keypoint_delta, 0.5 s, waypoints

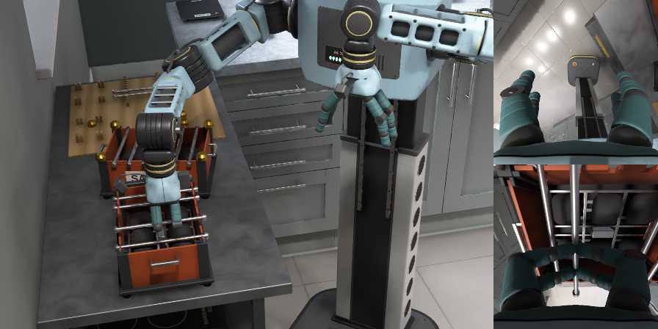R -192 855 1190, 0 100 0, -18 0 98, 0, tips 19 -7 107, 19 7 107, -19 7 107, -19 -7 107. L 182 664 1224, 0 100 0, -87 0 49, 112, tips 19 66 131, 19 -66 131, -19 -66 131, -19 66 131. Base. Camera 960, -2 51 86, 100 4 0

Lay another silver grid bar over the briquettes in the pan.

R497519502500501500500501500t500508494i500487487m500487488r500513489 L500500500 B500500500
